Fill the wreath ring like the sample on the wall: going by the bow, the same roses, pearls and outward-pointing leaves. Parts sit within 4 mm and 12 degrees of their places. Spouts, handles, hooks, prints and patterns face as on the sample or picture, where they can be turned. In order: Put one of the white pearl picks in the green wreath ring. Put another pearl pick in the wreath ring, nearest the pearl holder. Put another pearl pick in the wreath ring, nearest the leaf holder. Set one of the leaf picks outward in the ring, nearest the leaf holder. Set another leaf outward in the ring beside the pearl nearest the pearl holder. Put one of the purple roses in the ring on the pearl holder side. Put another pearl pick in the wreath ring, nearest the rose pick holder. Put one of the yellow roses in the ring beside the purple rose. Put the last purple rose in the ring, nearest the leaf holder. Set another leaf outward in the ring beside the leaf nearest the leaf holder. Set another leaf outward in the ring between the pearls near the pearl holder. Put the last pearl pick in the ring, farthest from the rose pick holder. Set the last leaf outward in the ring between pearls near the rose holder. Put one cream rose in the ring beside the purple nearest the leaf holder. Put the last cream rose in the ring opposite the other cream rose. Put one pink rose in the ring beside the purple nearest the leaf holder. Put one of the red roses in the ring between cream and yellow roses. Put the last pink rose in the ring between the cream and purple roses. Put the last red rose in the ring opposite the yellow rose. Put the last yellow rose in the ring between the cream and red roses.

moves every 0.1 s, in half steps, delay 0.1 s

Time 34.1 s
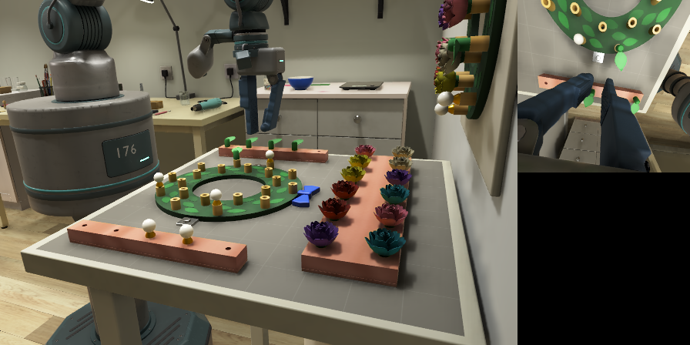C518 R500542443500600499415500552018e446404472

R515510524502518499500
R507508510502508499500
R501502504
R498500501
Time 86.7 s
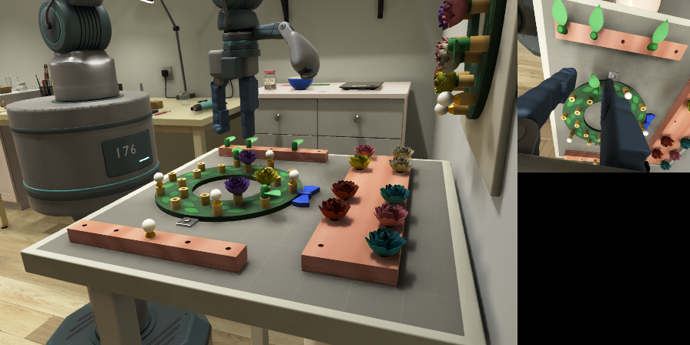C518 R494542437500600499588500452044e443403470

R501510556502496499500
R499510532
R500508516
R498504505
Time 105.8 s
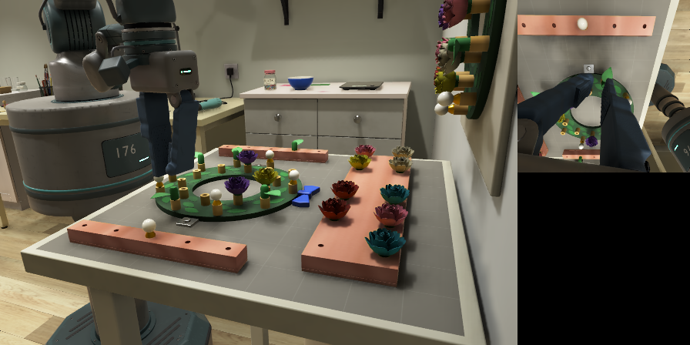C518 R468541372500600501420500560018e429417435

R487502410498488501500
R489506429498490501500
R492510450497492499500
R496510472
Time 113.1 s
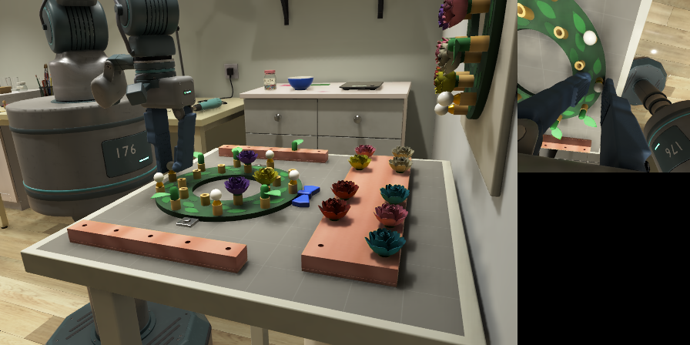C518 R460549412500600500412500547023e428403452

R530452518
R564468534
R591486551501500502497
R607496561
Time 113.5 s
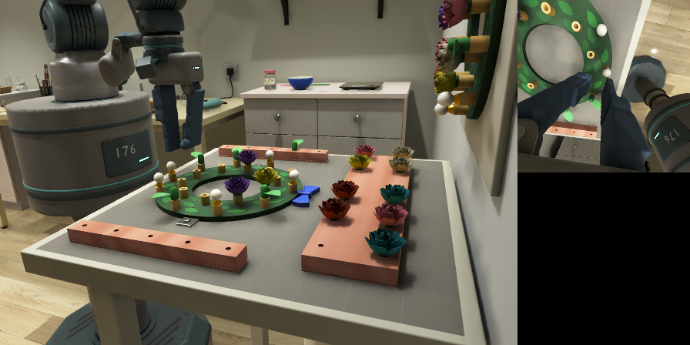C518 R468542416500600500412500547023e432401459

R613498562
R614498563
R614498563
R608500560
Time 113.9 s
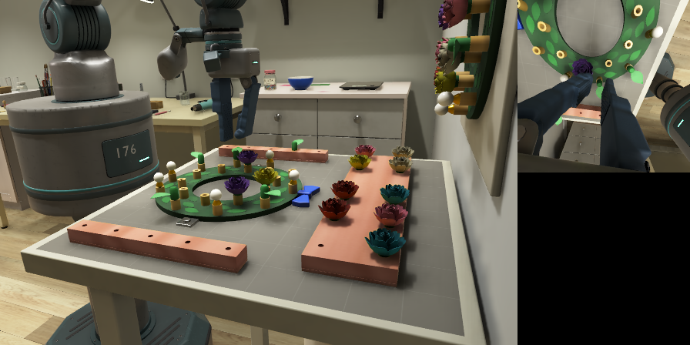C518 R492542429499600500412499547020e444405466

R598502554
R580506543
R558510532
R533512519
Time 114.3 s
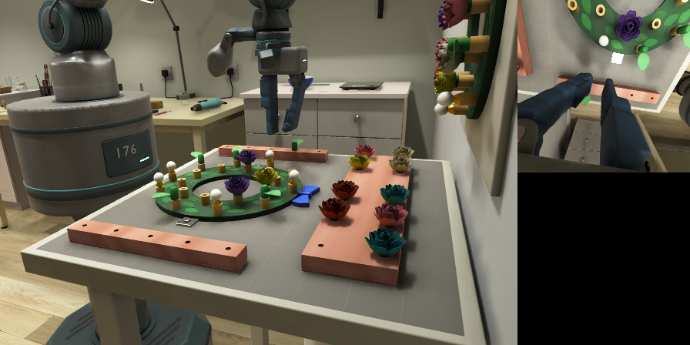C518 R511543439499600500412499547020e453410470

R514508508
R504502503
hold
R498498501
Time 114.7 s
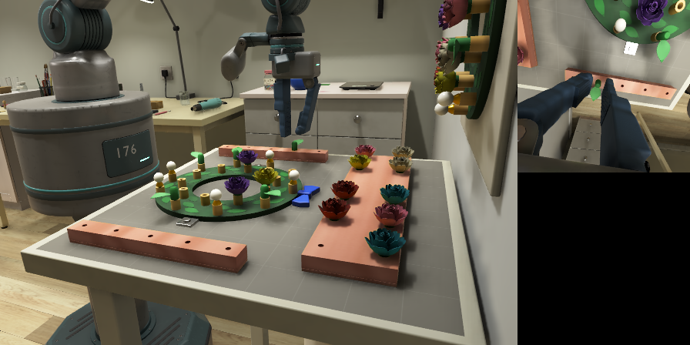C518 R514544441499600500412499547020e455412470

hold
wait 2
R497498499
R496498497
hold
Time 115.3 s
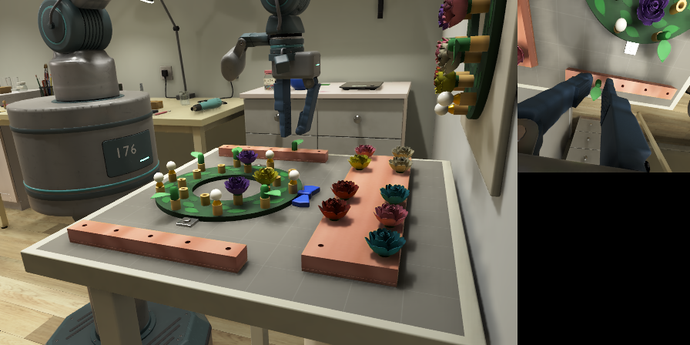C518 R514545441499600500412499547020e455411470

hold
hold
R498506501
R496514502499500498500
R496522502
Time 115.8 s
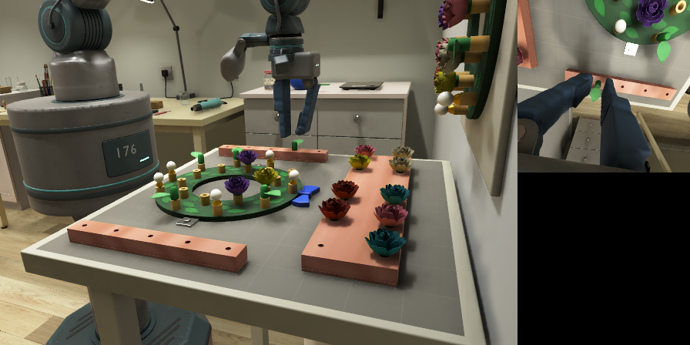C518 R514546441500600500412499547020e455412469

R498524501
R502522499
R502518499
R502510499
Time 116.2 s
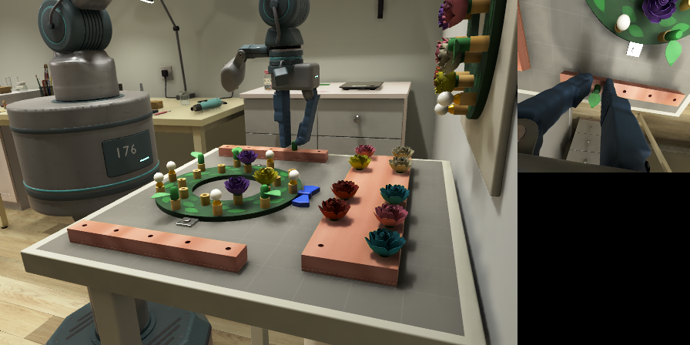C518 R514551441500600500412500547020e458415468

R502504499
hold
hold
R498498501500500500489
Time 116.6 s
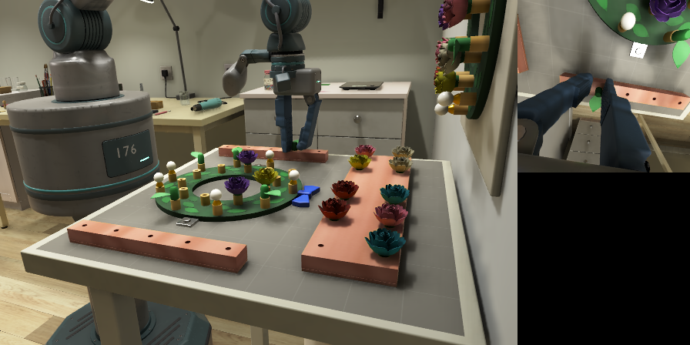C518 R515552440500600500412500547020e458416468

hold
hold
hold
R498498501500500500497
hold
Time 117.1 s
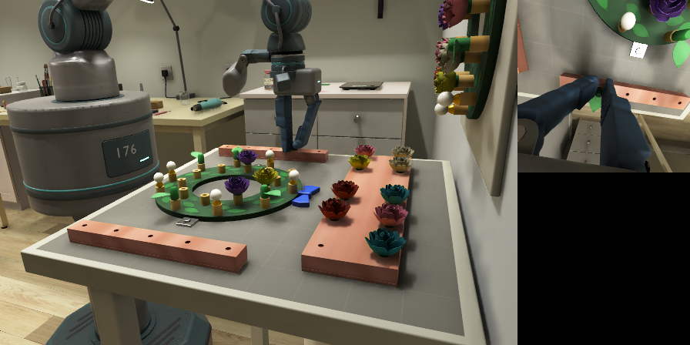C518 R515552440500600500412500547010e458416468

hold
hold
R498484501
R497470499
R497454495500504500500
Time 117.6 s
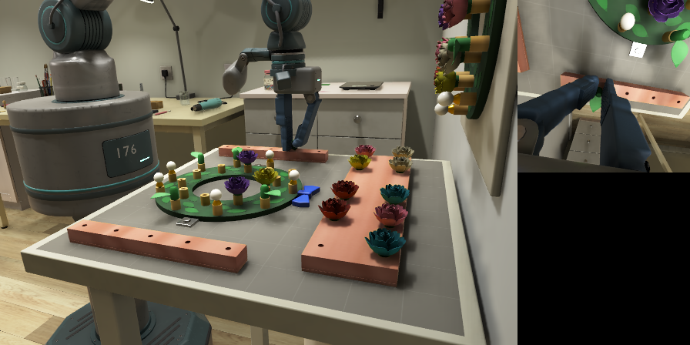C518 R515549440500600500412500547010e457414469

R496448484500512500500
R492456461500528500500
R490472436500546500500
R488488417500560500500
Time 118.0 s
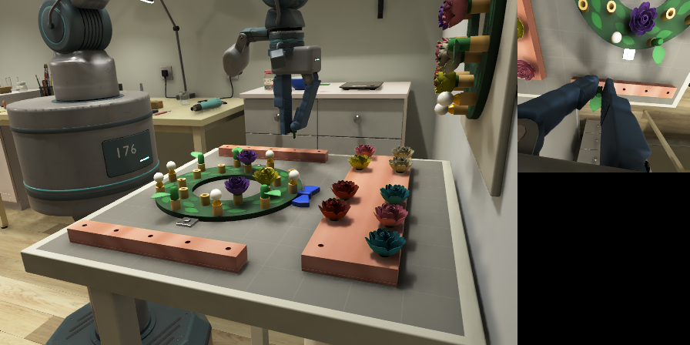C518 R514541433500600500422500563010e453411467

R486496410500566500500
R486500414499566499500
R487504420498560499500
R489510436498548499500
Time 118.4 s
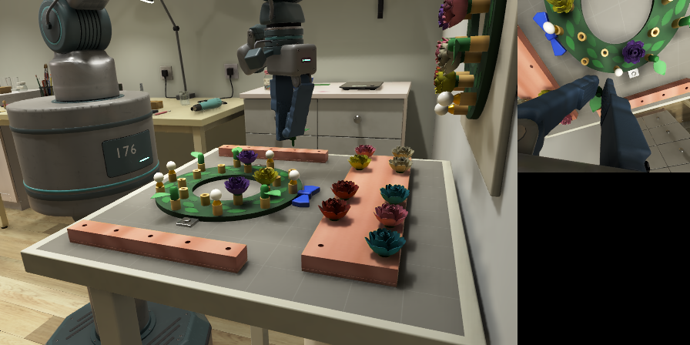C518 R511542415500600500459500591010e452416457

R493516453500534500500
R495516473500520500500
R497512489498510499500
hold
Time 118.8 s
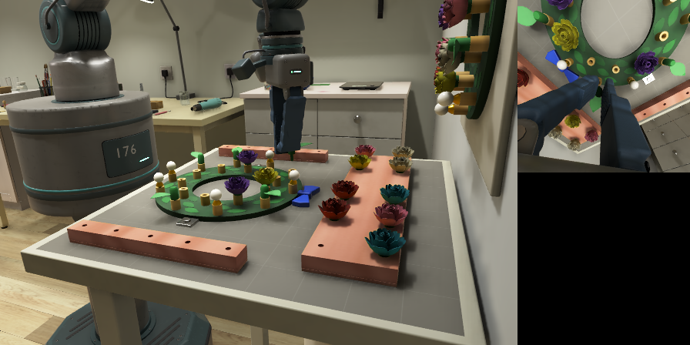C518 R510545408500600501476499597010e452419453

R500500502
hold
hold
hold
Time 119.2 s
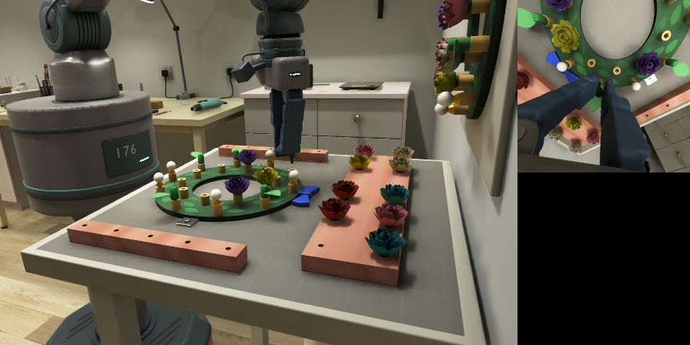C518 R511545408500600500476500597010e452420453

hold
hold
R499496504
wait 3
R500506500
R498514500
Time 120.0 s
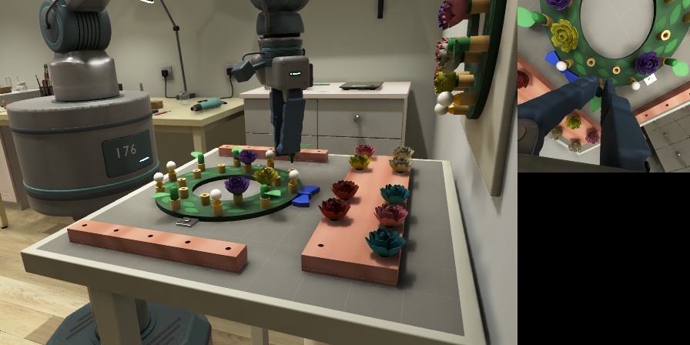C518 R511545408500600500476500597010e453420453

R498518500
R498518501
R498518501
R500516502
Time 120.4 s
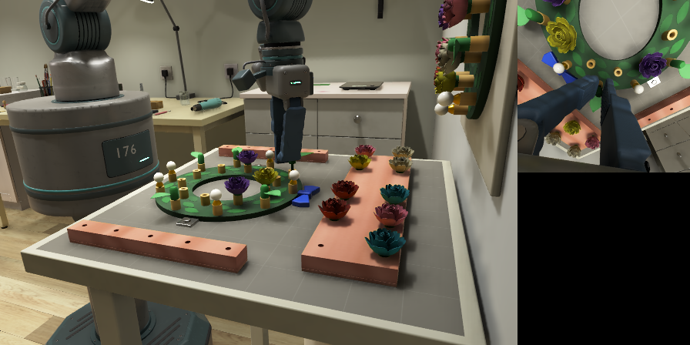C518 R511550408500600500476500597010e454422452

R500516502
R500518502
R498510501
R497500503
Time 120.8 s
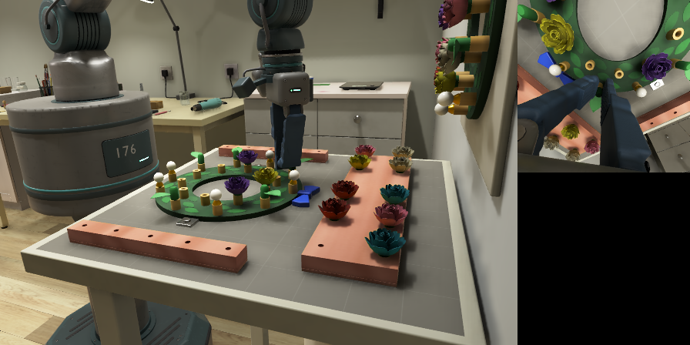C518 R511551408501600500476500597010e455423451

R497500503500500500497
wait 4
R500498502
hold
hold
hold
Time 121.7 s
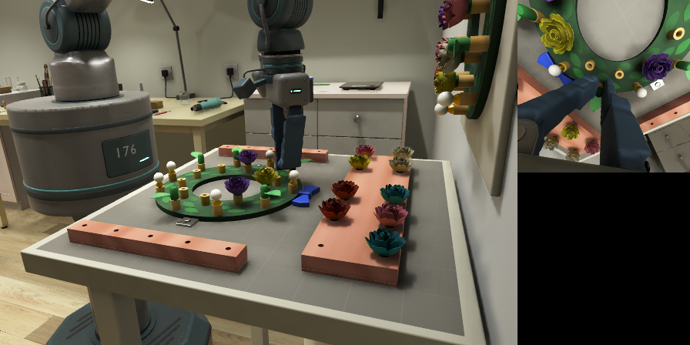C518 R511551408500600500476500597010e454423451

R500498502500500500508
hold
hold
hold
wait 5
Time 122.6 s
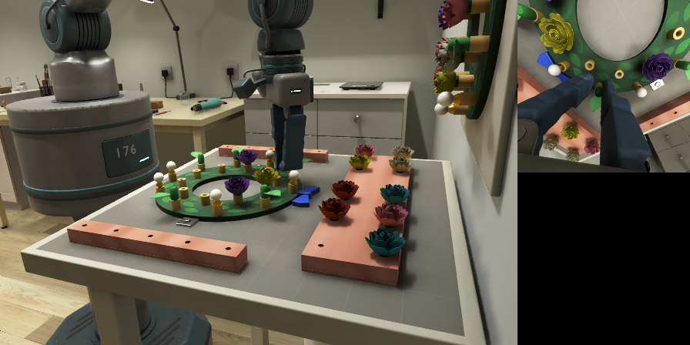C518 R511551408500600500476500597018e454423451

hold
R497484503
R497470505
R497458505500498500500
R499456498500494500500
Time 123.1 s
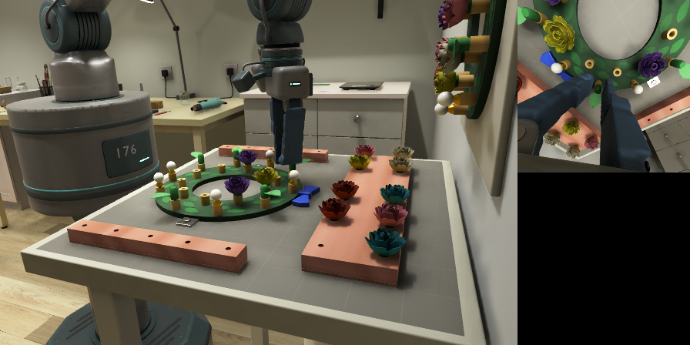C518 R510547408500600500475500597018e453420453

R502468478500482500500
R503484459500468500505
R502498446501458503500
R503500441499456502500
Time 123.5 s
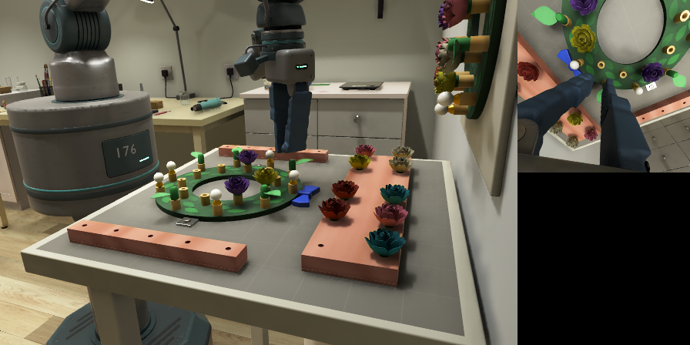C518 R511543401500600500456500590023e452421450

R502502450500460500500
R501502463498470499500
R500502478498482499500
R500504490498492499500
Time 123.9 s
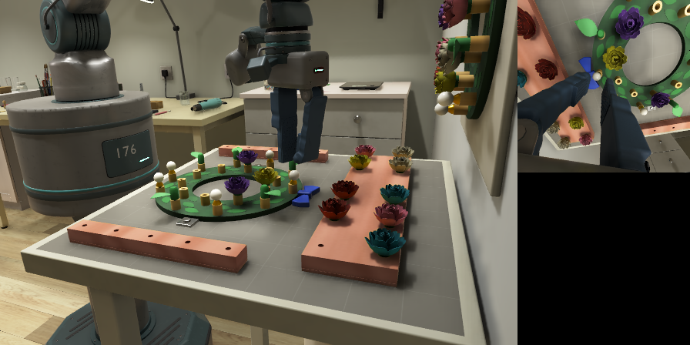C518 R512544392500600500437500578023e453426445

R500508497
R499514502
R499518502
R499522502
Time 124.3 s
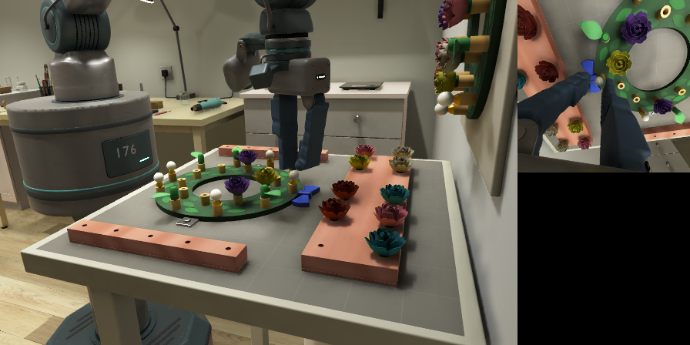C518 R512547392500600500436500577023e453428444

R502520501
R502516501
R501506498
R501502498500500500486
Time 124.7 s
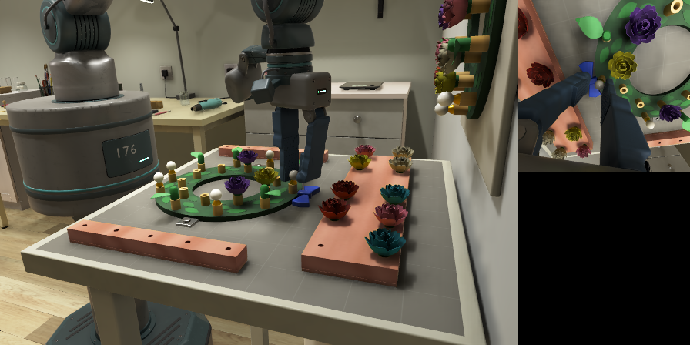C518 R512551392500600500436500577023e454430443

hold
hold
hold
hold
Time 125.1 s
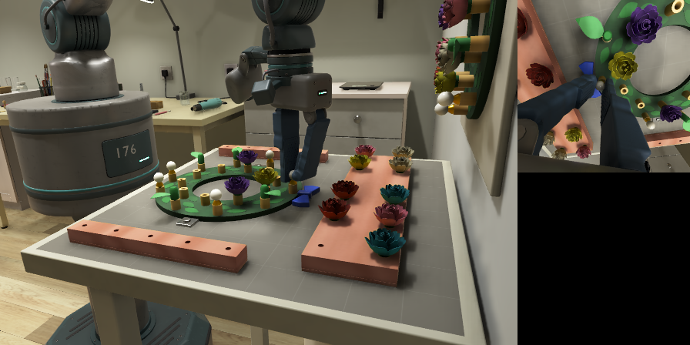C518 R512551391500600501436500577013e455431443

hold
R500498500498500499495
hold
hold
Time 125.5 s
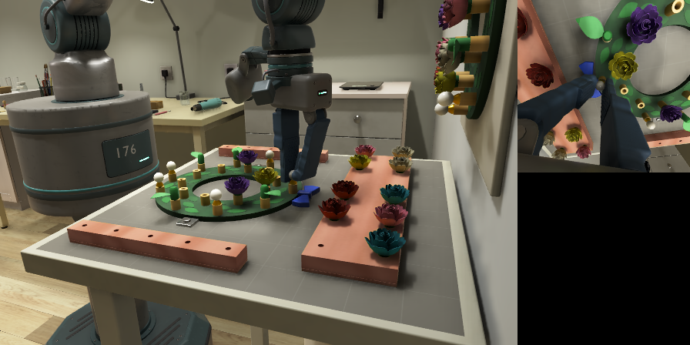C518 R512551391500600500436500577013e455430443

R499498502
R497498503
R496498505
R493498505
R492500506
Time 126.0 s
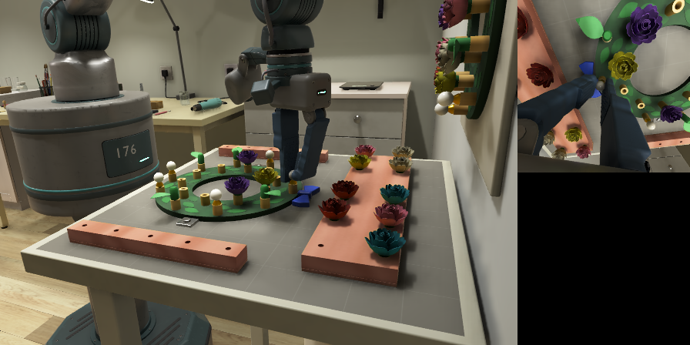C518 R512551392501600500436501577013e454430444

hold
hold
hold
hold
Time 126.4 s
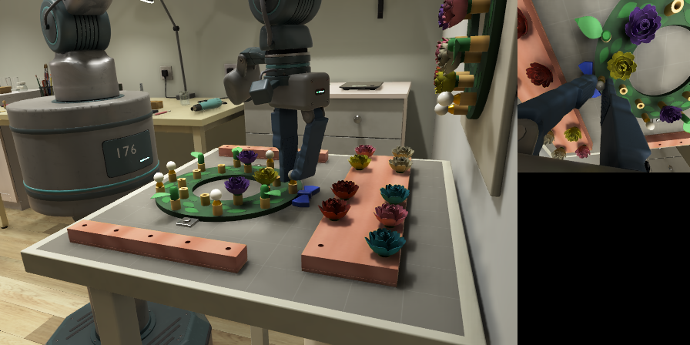C518 R512551392501600499436501577013e454429444

R499498502500500500500
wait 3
R499498502500500500511
hold
hold
R499496502
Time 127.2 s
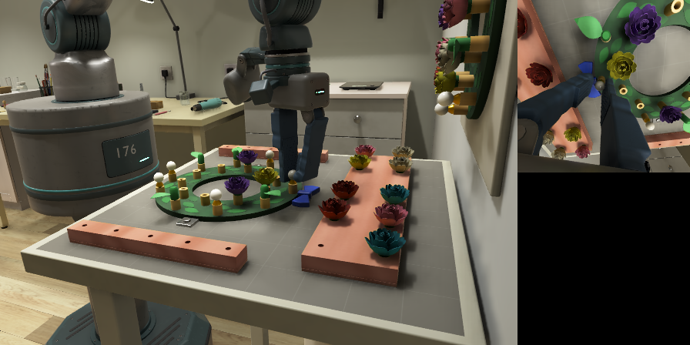C518 R512551392501600499436501577024e454429444

hold
hold
R496482505502500501500
R495464509
R509450515502506501500
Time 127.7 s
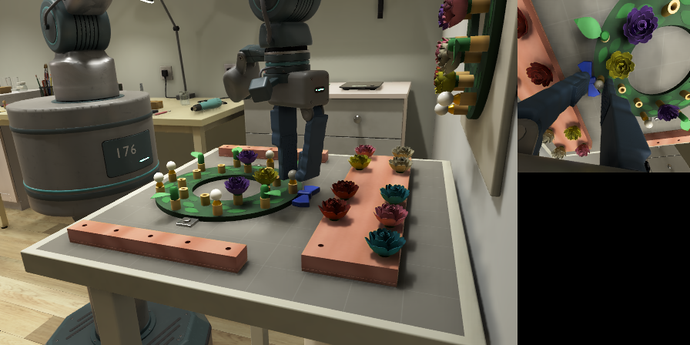C518 R511548392501600500436500577024e453427444

R528448523503516500500
R562464534507534495500
R589484548510548493521
R608496558514556490500
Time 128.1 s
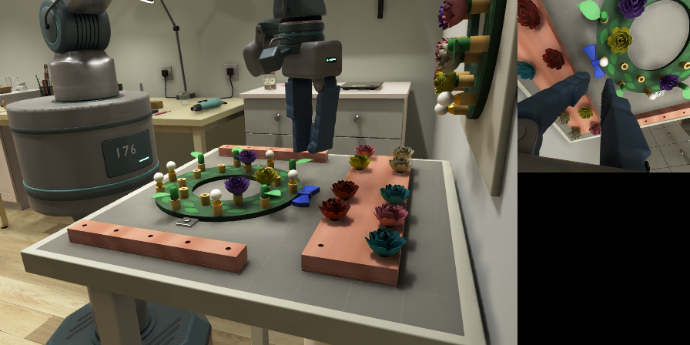C518 R523540399503600504455498589024e456428448

R615496561511558487500
R614496560510560484500
R613498560508560483500
R609500553506556485500
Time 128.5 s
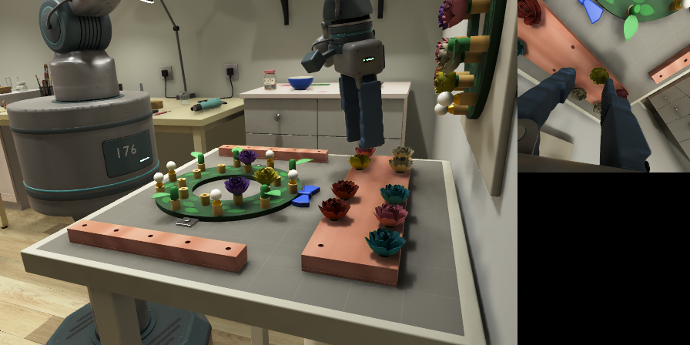C518 R547540411515599507496493600045e465435453

R600502550504552484500
R581506540503542486500
R557508529502532489500
R534508515500518494500
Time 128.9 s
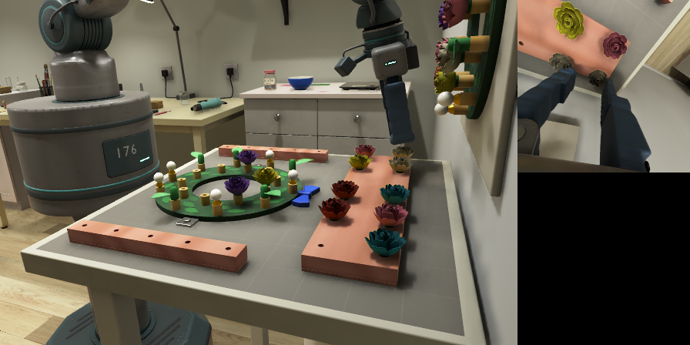C518 R564542419524597503526490596045e471440458

R515508507501508496500
hold
hold
hold
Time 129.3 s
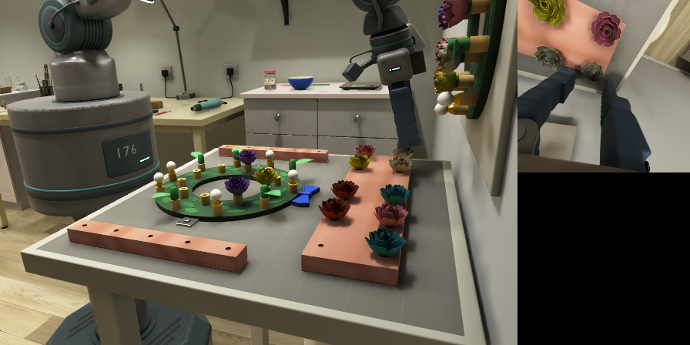C518 R566543420526597503529489595045e472441458

hold
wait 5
R498506501
R498514501
R498522501
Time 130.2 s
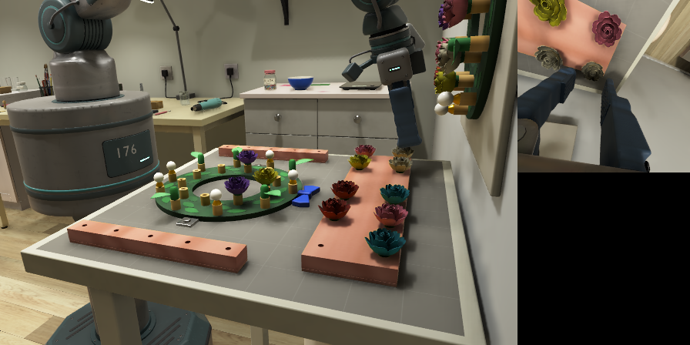C518 R566544420526597503529489595045e473442458

R498526501499500498500
R496524500
R495518498
R497508497
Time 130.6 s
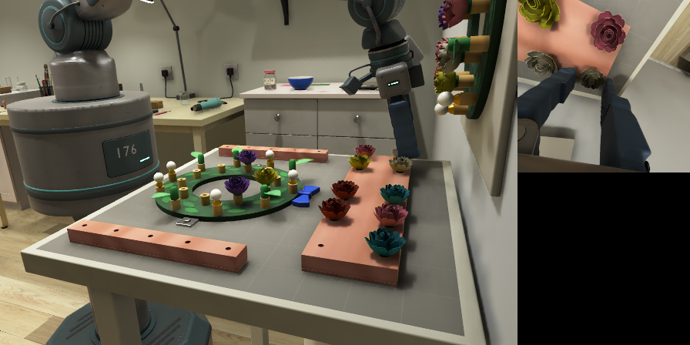C518 R566550420526596503529489595045e473444458

R497504497
hold
hold
R498498501500500500486
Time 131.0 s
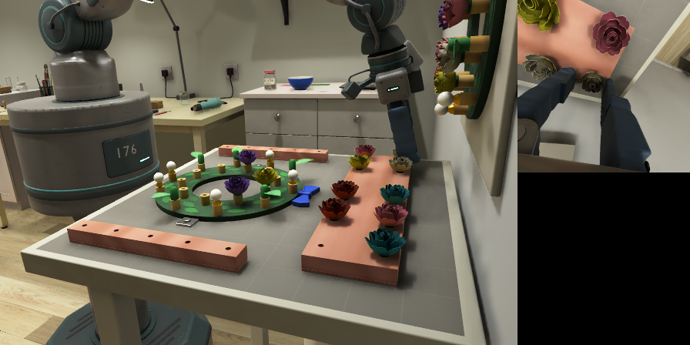C518 R566551419527596503529489595045e474445457

hold
hold
hold
hold
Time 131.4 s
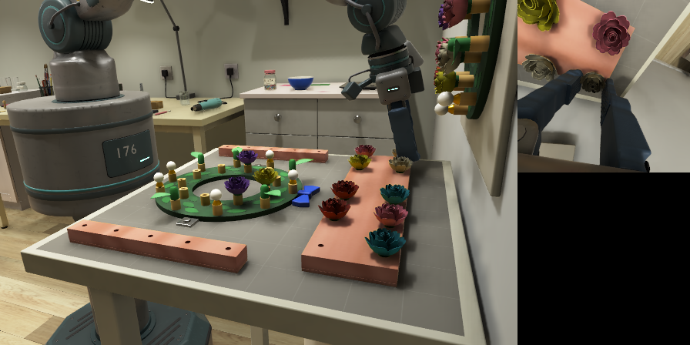C518 R566551419526596503529489595034e474445457

hold
R496484501500500500496
R496470500
R489452500500502500500
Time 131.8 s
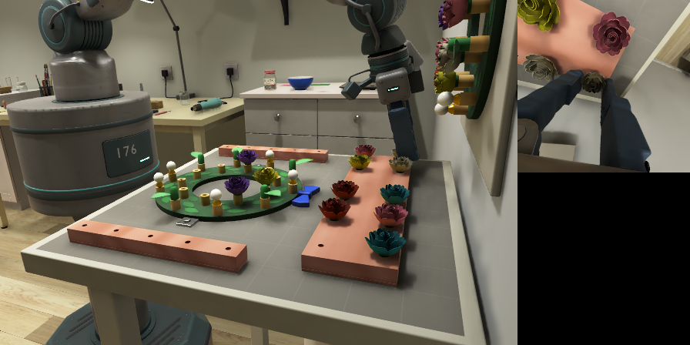C518 R566549419526596503529489595034e473443458

R478446498500504500500
R444454495500510500500
R409470490500514500500
R385484487500518500500
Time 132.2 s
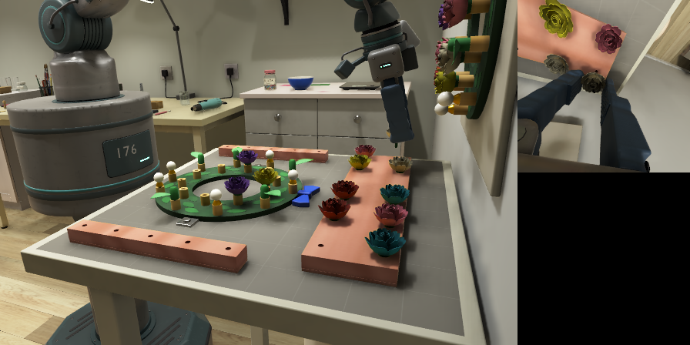C518 R558541418527596501534489593034e466430459

R373492485501522502500
R371498486501522502500
R370500487501522502500
R377502488501522502500
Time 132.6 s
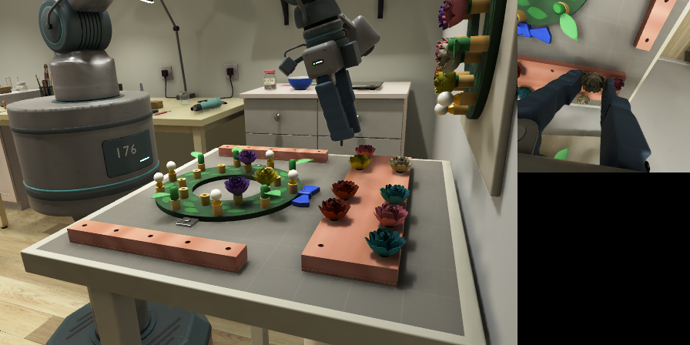C518 R533539415527596497547489588034e452415458

R387504488499520503500
R410512490500516503500
R434518494500512503500
R461518497
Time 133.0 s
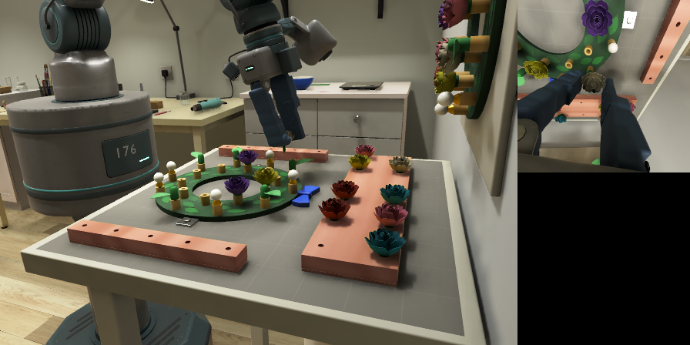C518 R512541413526596494559489580034e444409457

R480512499500502500500
hold
R499500501
hold
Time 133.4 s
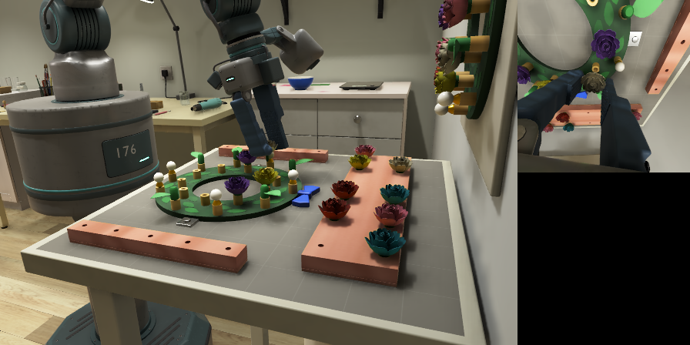C518 R508544412526596494560489579034e443409457

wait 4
R500498503
hold
hold
hold
R499506501
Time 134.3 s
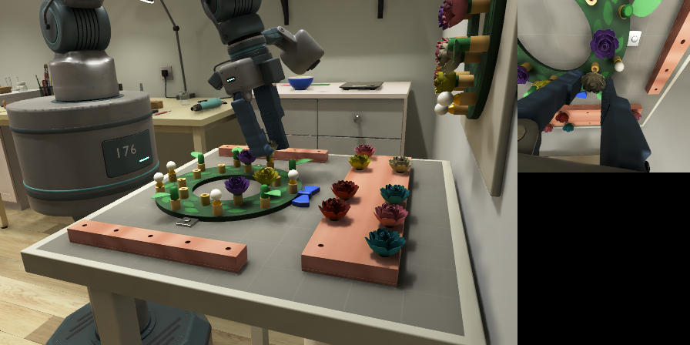C518 R508544412526596494560489579034e444410457

R498514504
R500518503
R499514501
R499514501
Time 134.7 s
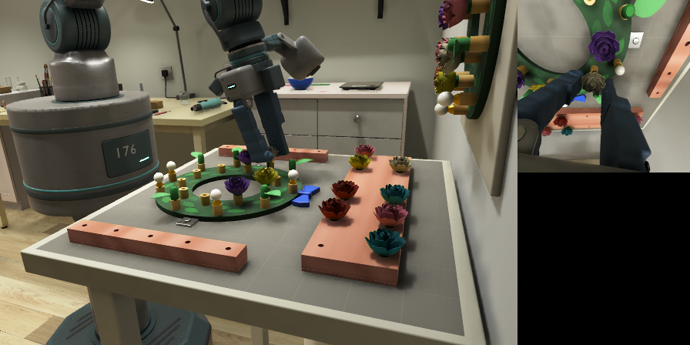C518 R508548413526596494560489579034e445411456

R499514501
R499512501
R497512503
R498510504
